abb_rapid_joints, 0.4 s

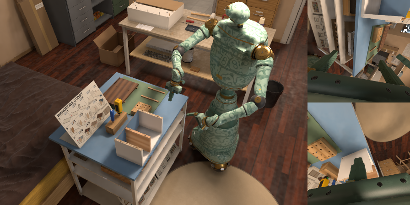R joints 62 16 -68 78 74 -96 69, 549 -84 229, 34 9 -94, -28 96 -1, 0. L joints 48 37 -74 66 -66 45 -9, 503 114 137, 22 -78 -58, 13 -57 81, 110. Torso joints 451. Base. Camera 1467 1026 1562, -41 -59 -69, -82 57 0
T_ROB_R: MoveAbsJ [61.7,16.2,-68.4,78.3,74.1,-96.1,68.6], vmax, fine, tool0;
T_ROB_R: g_MoveTo 0.0;
T_ROB_L: MoveAbsJ [48.4,36.6,-74.4,66.2,-65.6,45.3,-9.3], vmax, fine, tool0;
T_ROB_L: g_MoveTo 109.8;
Set_torso [450.7];
Set_base [0.0,0.0,0.0];

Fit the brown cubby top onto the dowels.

T_ROB_R: MoveAbsJ [61.7,16.0,-68.4,78.1,74.0,-96.0,68.6], vmax, fine, tool0;
T_ROB_R: g_MoveTo 0.2;
T_ROB_L: MoveAbsJ [48.4,36.5,-74.3,65.9,-65.5,45.5,-9.6], vmax, fine, tool0;
Set_base [-45.3,-74.5,1.3];
